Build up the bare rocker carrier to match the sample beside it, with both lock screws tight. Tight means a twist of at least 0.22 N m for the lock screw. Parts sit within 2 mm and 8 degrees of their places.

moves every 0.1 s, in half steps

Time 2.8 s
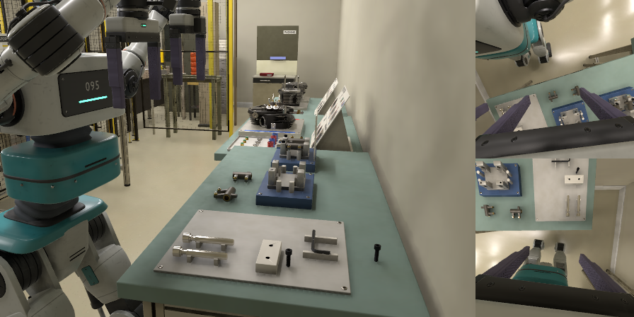C516 R445531476500600500464500407128e427497411 L466525540500600500536500593128e439472609

hold
L504500502
L519502507496498494500
L545506517492496485500
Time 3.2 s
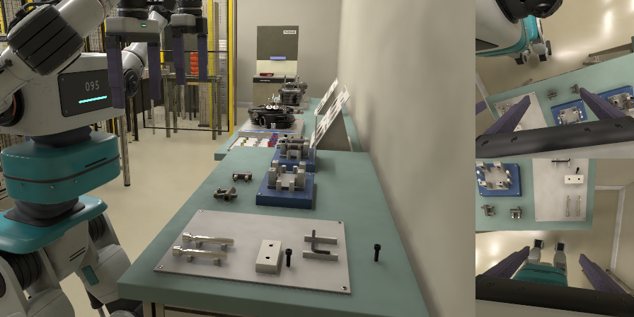C516 R445531476500600500464500407128e427497411 L468526541502600499535500594128e439472610

L573508528488494474500e486532542
L596508540485492466500e479542552
L610506548483492461500e483558558
L615506551483496456500e487570560
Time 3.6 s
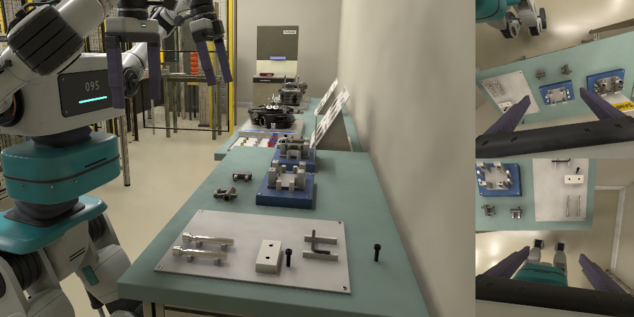C516 R445531476500600500464500407128e427497411 L491528551529595487530504595128e437482621

L614506548484498455500e491578556
L605506540489500455500e497582547
L593502527491504458500e502578537
L576500517493506463500e505570527
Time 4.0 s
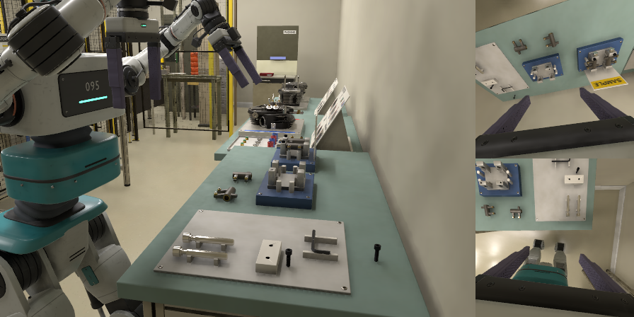C516 R445531476500600500464500407128e427497411 L513529558556580478533503594128e436500632

L556498507494504471500e507558519
L538498500497504479500e506540510
L521498499499502488500
hold
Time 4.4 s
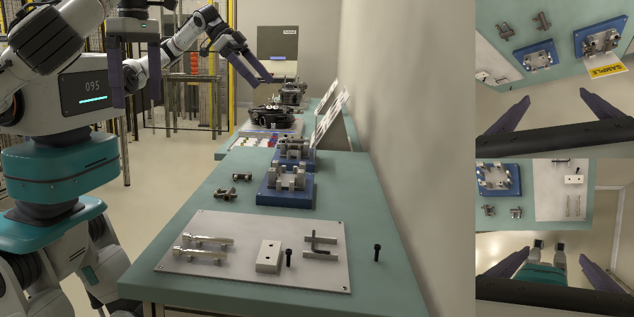C516 R445531476500600500464500407128e427497411 L520528559566571474536500593128e437509634

hold
R499508479e484498479 L487522489502498505494
R500518453e464498454 L475546474505498513481
R501530425e442498432 L458568458507496521500
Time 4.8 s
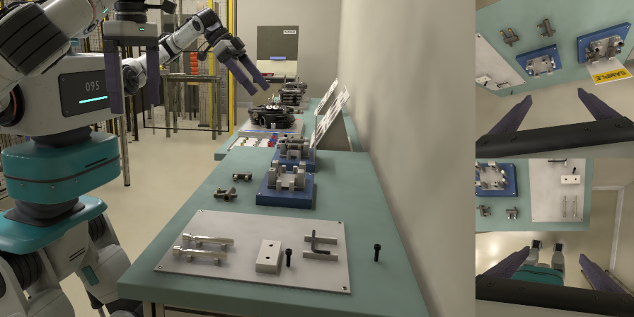C516 R445533471500600500464500407128e423497406 L517533556562574476535501594118e437505633

R501538405e422496422 L446586447508496528478
R500540394e406494424 L441596443509496531500
R501542392e403496433 L441600443509494533488
R501542392e417518442 L441602443507494532500
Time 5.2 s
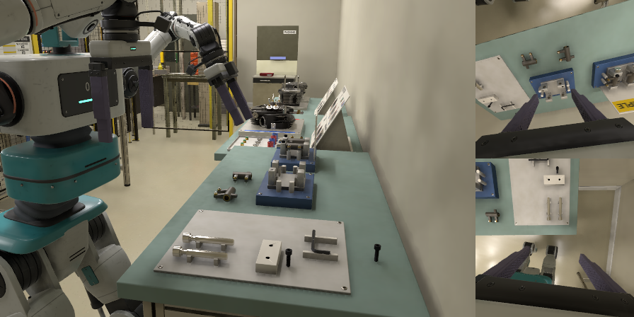C516 R445543446500600501464501407128e404497390 L503557543542590486530501595084e442486622

R501542392e431538449 L441602443508494530488
R499544391 L442602445509496531500
R500544389 L444602446508496528490e585500415
R502544390 L449600449508496526500e596544433
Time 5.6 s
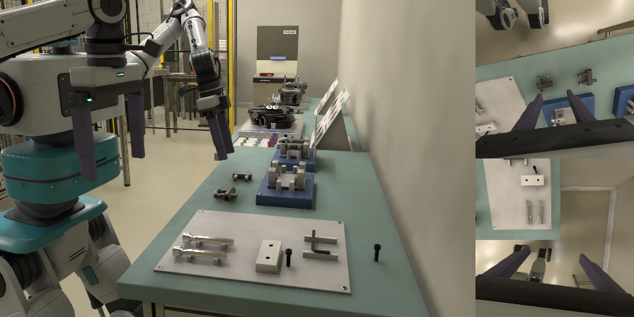C516 R445553421500600501465501407128e389507379 L490580531522597495526500597062e458479602

R501542392 L457596455506496525500e590562441
R500540398 L473576469503496517500e565556458
R499538404 L486552482500498509500e539546479
R500528427 L495526493e518528495
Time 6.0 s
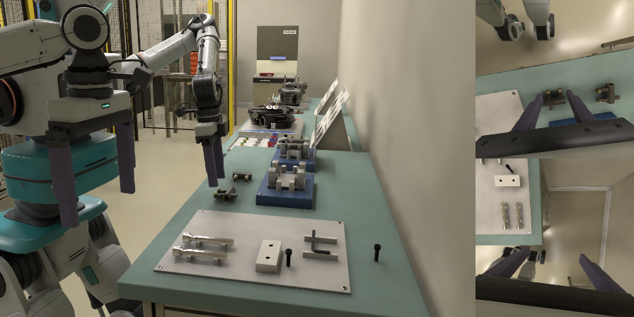C516 R445562399500600501464501407128e378514375 L485595525511599498524499597062e473490592

R501518452 L501508498500500500497e506512501
R502510477 L502500501500500500497e501502503
hold
R500498500
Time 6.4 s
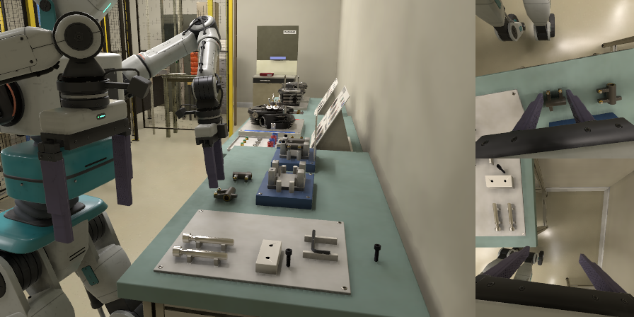C516 R445563395500600501464501407128e376516375 L485595525511599498524499597059e474491592

R500498500
hold
hold
L501514498
L501528498
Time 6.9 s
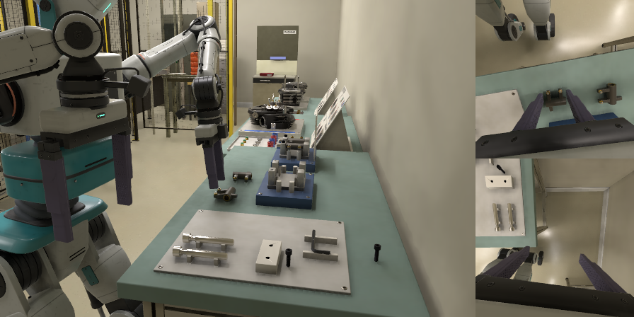C516 R445563395500600500464500407128e376516375 L485596524511599498524500597059e474492591

L501532498499502502500
L501528498
L503524499
L503520499
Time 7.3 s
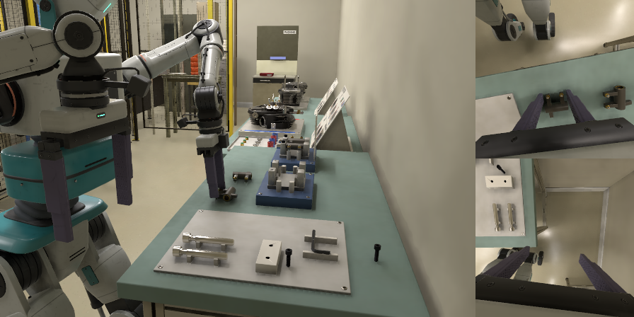C516 R445563395500600500464500407128e376516375 L486602524510599497524500597059e476494589

L502512501
hold
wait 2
L500500500500500500460
L500500500500500500460
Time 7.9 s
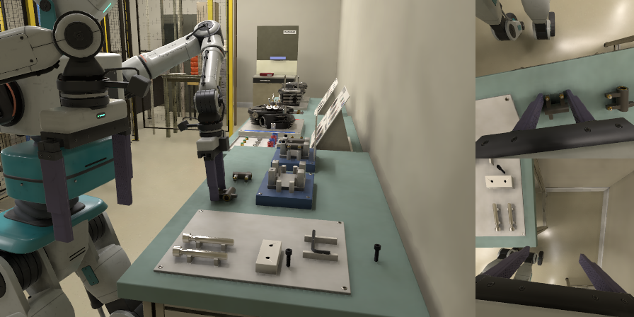C516 R445563395500600500464500407128e376516375 L486604524510599497524500597059e477495588

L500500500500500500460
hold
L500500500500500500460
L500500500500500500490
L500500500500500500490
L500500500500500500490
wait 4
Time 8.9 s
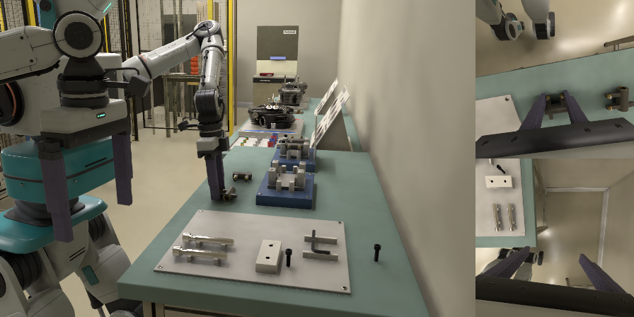C516 R445563395500600500464500407128e376516375 L486604524510599497524500597045e477495588

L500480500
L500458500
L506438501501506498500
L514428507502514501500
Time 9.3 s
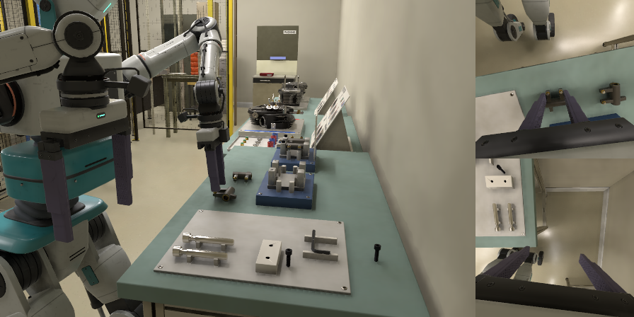C516 R445563395500600500464500407128e376516375 L486596524511599497526500597045e474491591

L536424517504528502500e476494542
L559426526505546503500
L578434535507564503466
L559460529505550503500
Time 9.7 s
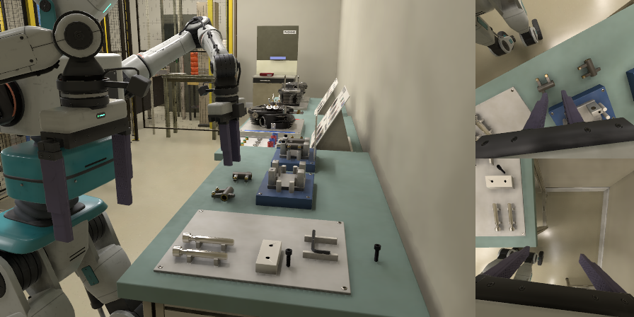C516 R445563395500600500464500407128e376516375 L496581529508600497551498586035e469492600

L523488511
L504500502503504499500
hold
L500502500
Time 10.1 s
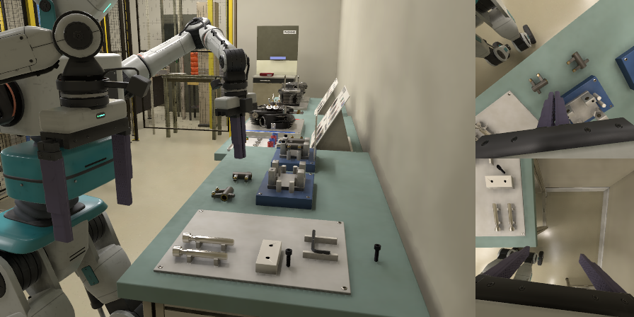C516 R445563395500600500464500407128e376516375 L501578531507600498564497577000e469492600

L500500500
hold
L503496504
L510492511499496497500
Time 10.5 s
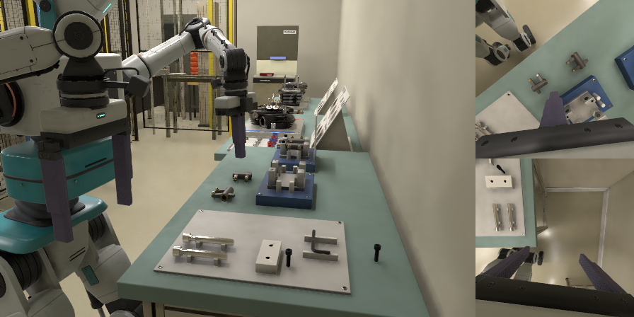C516 R445563395500600500464500407128e376516375 L502577532507600498564497577000e469492601

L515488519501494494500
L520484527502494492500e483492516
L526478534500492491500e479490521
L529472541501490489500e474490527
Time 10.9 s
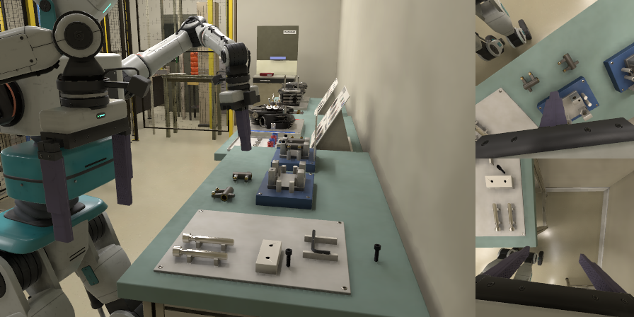C516 R445563395500600500464500407128e376516375 L506574537513599499559494580000e466491605

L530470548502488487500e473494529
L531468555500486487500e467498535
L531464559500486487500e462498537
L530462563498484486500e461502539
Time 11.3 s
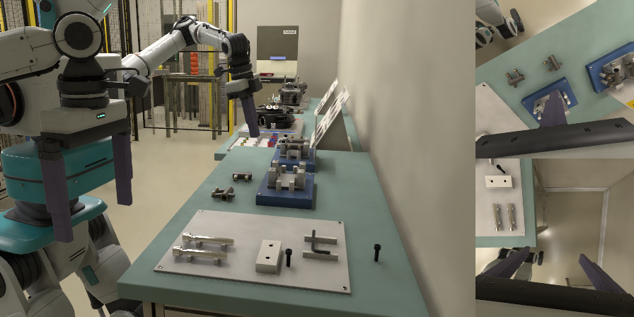C516 R445563395500600500464500407128e376516375 L514565551524597500549488586000e458490613

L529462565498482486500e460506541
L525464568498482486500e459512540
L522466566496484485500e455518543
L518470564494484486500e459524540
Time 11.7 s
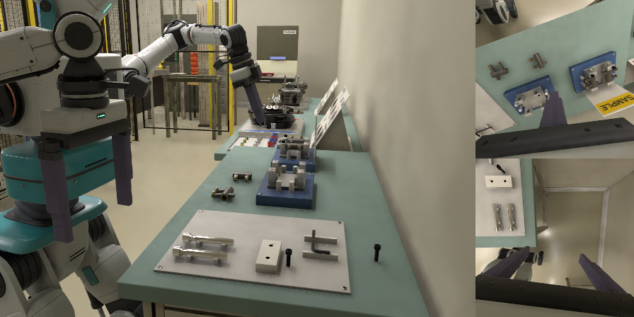C516 R445563395500600500464500407128e376516375 L519557566535594500536487592000e449494622

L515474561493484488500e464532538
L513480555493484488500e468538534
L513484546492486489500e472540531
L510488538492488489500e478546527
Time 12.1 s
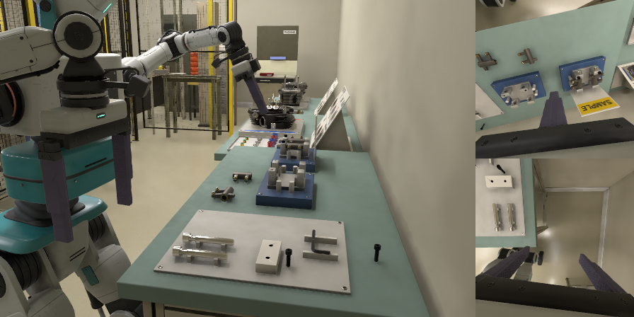C516 R445563395500600500464500407128e376516375 L522553576542591498526491596000e441503631

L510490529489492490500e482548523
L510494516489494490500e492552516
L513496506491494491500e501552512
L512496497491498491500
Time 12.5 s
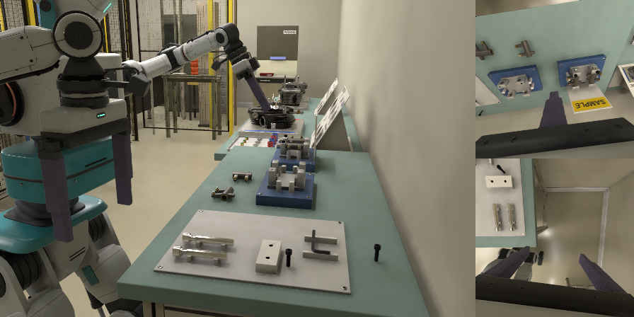C516 R445563395500600500464500407128e376516375 L525552580549587492520498598000e439515635

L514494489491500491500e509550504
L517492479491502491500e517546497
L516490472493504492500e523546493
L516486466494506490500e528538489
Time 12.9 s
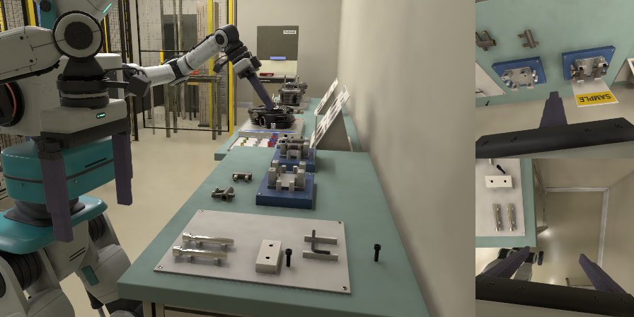C516 R445563395500600500464500407128e376516375 L527550576554583485522503598000e443525634

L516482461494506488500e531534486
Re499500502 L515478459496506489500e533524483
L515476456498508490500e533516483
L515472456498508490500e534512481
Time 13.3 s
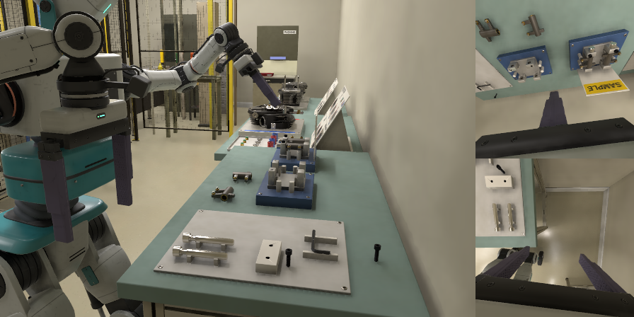C516 R445563395500600500464500407128e375515375 L531545566560577479528504596000e450531631

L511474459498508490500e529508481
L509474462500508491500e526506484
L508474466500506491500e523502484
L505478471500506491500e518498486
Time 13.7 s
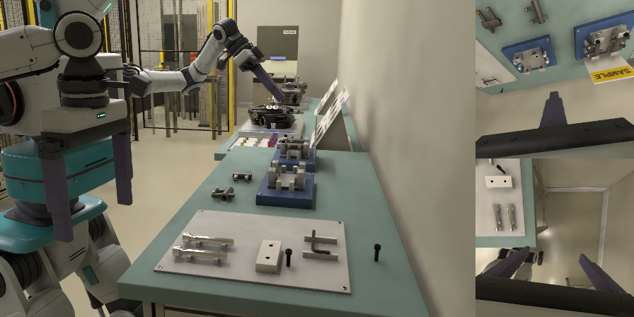C516 R445563395500600500464500407128e375515375 L533539558564573476533502594000e456533626

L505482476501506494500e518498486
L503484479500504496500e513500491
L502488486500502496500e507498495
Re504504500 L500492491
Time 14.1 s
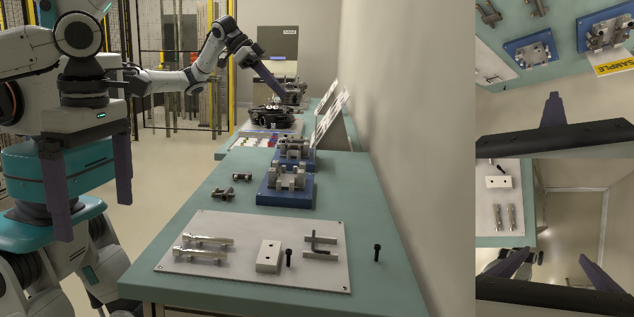C516 R445563395500600500464500407128e375515375 L534536554566571475535500593000e459532624

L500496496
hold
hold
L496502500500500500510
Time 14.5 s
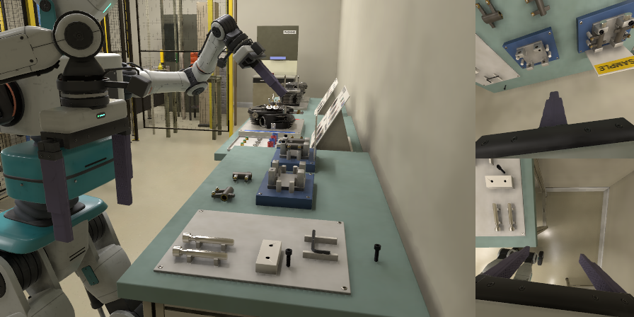C516 R445563395500600500464500407128e376516375 L534536553566571475536500593000e460533623

L482518491502500505508
L463536480505498513516
L442558468507498523500
L425574457508496528518
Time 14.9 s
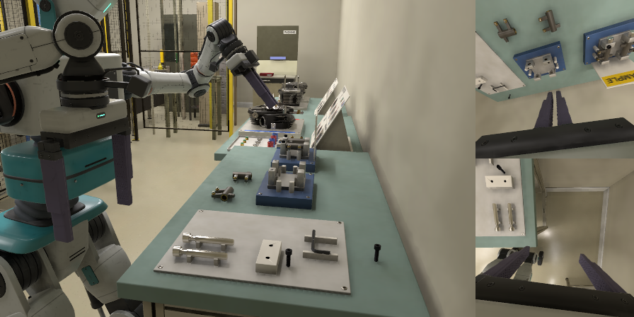C516 R445563395500600500464500407128e376516375 L524546548557579478534501594006e462534621

L416584453509496531500e532512466
L413586454511496532533e533510463
L413588454511496532500e532510466
L416590453509496531510e530504466
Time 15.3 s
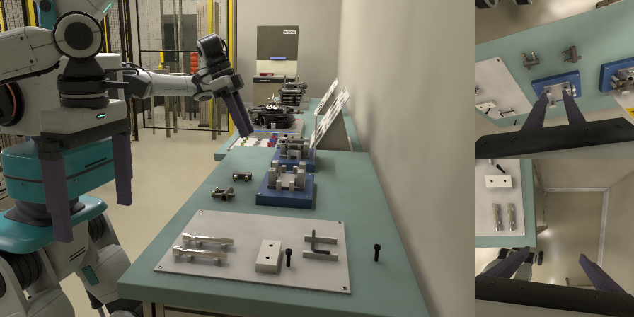C516 R445563395500600500464500407128e376516375 L505565537537592487530501595048e469537614

L418588454509496531500e529494463
L419588457509496531509e528506460
L426590460508496528500e525526457
L435590464508496524500
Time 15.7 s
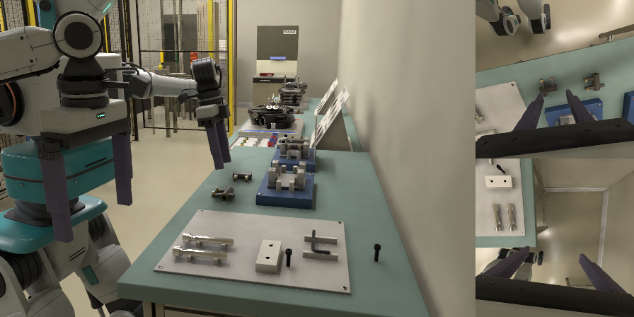C516 R445563395500600500464500407128e376516375 L488585528517598495527500596058e476539605

L457572475506498516500
L477550487502500510500
L492526494500500504500
L498508499499500502503
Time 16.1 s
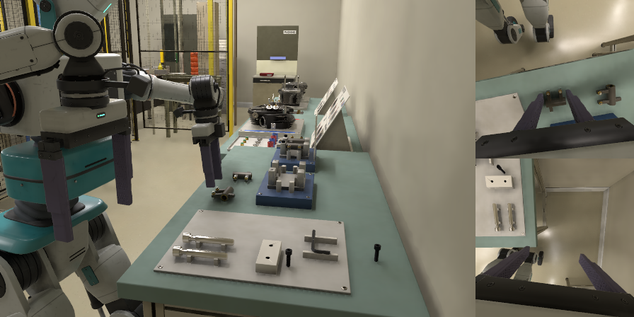C516 R445563395500600500464500407128e376516375 L483595525511599498526499597058e477545600

hold
hold
hold
hold
hold
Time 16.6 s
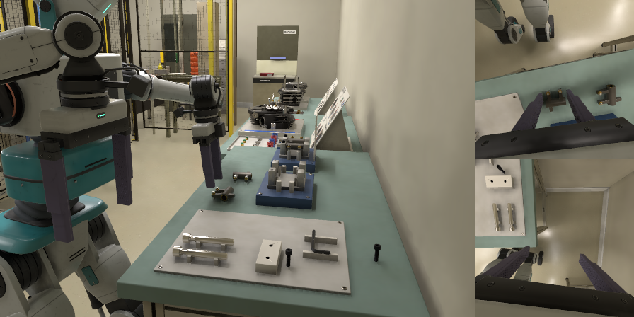C516 R445563395500600500464500407128e376516375 L483595526510599497526500597061e477545600

L502514496
L504530495
L504532497
L503528499
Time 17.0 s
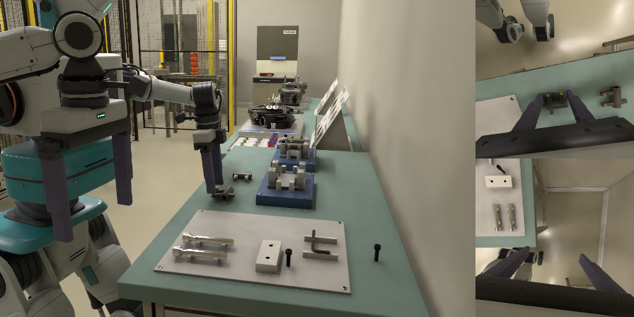C516 R445563395500600500464500407128e376516375 L484599525510599497526500597061e476547600

L503524499
L502522501
L502512501
hold
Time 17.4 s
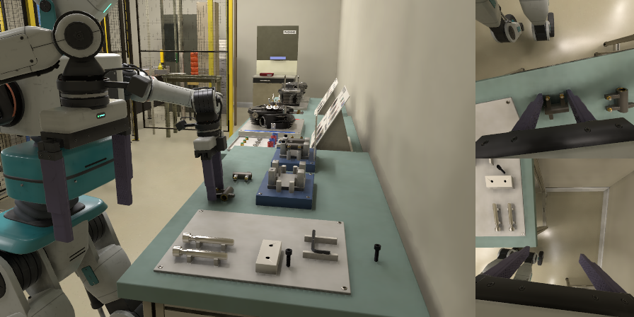C516 R445563395500600500464500407128e376516375 L484604525510599497526500597061e476549601

L500500500
hold
L500500500500500500460
L500500500500500500460
L500500500500500500460
hold
L500500500500500500460
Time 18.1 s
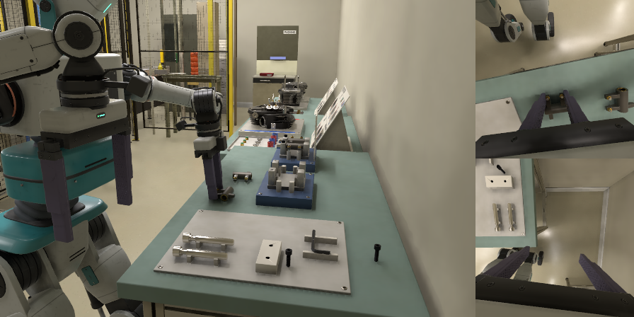C516 R445563395500600500464500407128e376516375 L484604525510599497526500597045e476549601

L500500500500500500490
L500500500500500500490
L500500500500500500490
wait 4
L500480500
L502458501
L510438503500508500500
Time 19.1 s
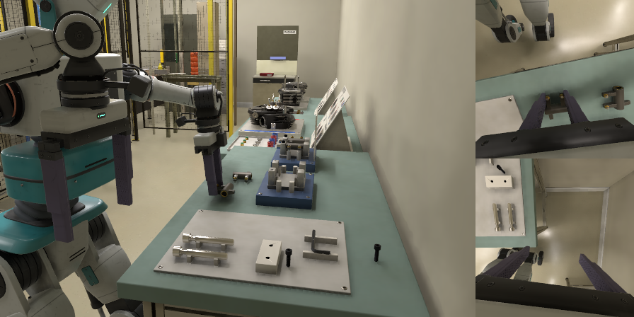C516 R445563395500600500464500407128e376516375 L484599525510599497526500597045e476547601

L522426509502518501500
L548420521505536503500e507442512
L572424530507556503500e504436515
L588432538505570503500e499454511
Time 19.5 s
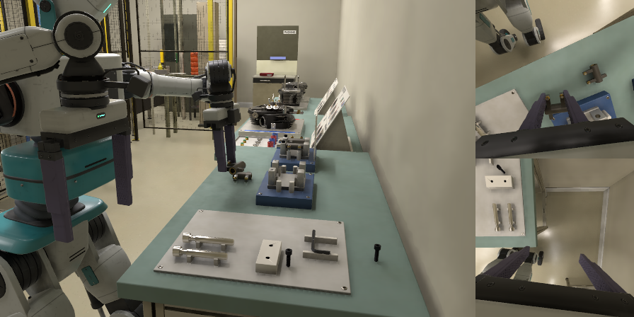C516 R445563395500600500464500407128e376516375 L494583529507600498552498586045e478536602

L597444542506578501500e499460506
L603458545506580501500e502464501
L604470546506582501500e508462493
Re502504501 L605484544504582500500e510470485
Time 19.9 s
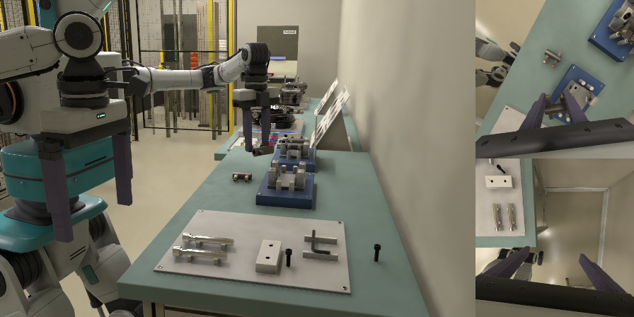C516 R445563395500600500464500407128e376516375 L514574538503600498588498548045e478528602

L604492543504582502500e512482475
L590510539504572502500
L572526530503556499500
L546536520502536496500
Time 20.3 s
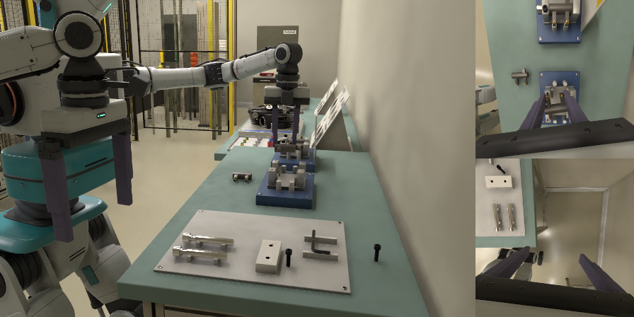C516 R445563395500600500464500407128e376516375 L534574547499600499600501493045e482526596

L524538509501520498500
L510528503501510498500
L503512499
hold
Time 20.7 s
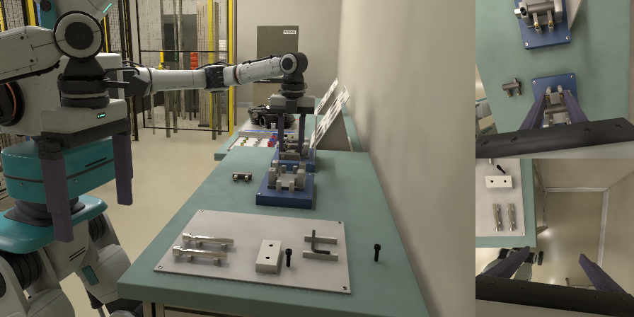C516 R445563395500600500464500407128e376516375 L539580549500600499598500479045e482528595

hold
L500500500
L499504502
L499508502
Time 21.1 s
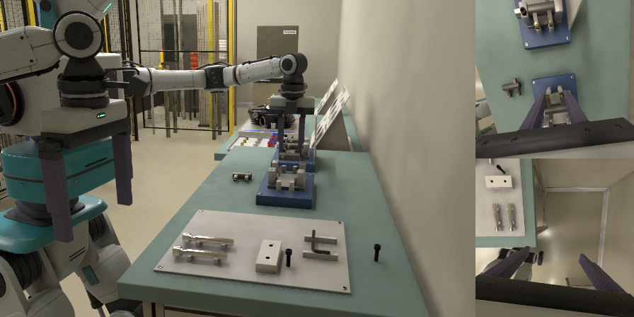C516 R445563395500600500464500407128e376516375 L539581549500600499598500479045e482528595

L498508499
L498508499
L500510500
L500510500
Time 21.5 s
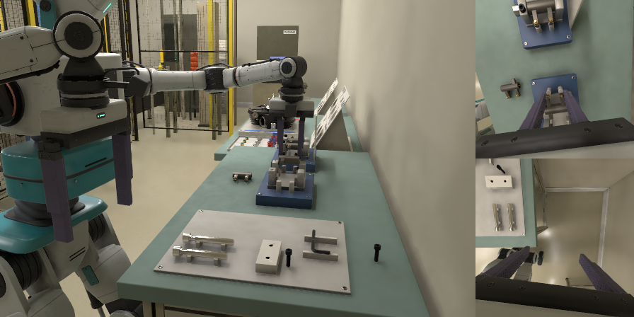C516 R445563395500600500464500407128e376516375 L539583549500600499598500479045e482529596

L500510500
L500508500
L500508500
L500508500
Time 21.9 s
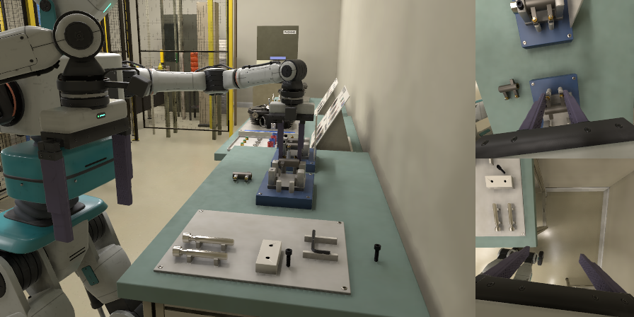C516 R445563395500600500464500407128e376516375 L539585549500600499598500479045e481530596

L500510500
L500510500
L500508500
L500506500
